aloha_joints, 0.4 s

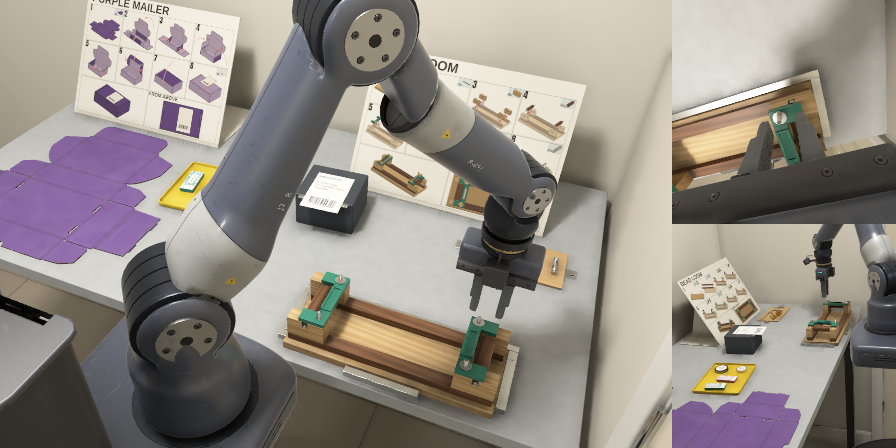R joints 47 39 92 0 50 -47, 359 -323 114, -1 1 -100, 0 -100 -1, 28. Torso joints 539. Base. Camera -317 -341 789, 72 28 -64, 38 -92 2
[0.824, 0.673, 1.598, -0.001, 0.878, -0.820, 0.25, 0.539, 0.000, 0.000, 0.000]

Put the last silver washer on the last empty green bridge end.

[0.664, 0.877, 1.211, 0.005, 1.058, -0.662, 0.25, 0.539, 0.000, 0.000, 0.000]
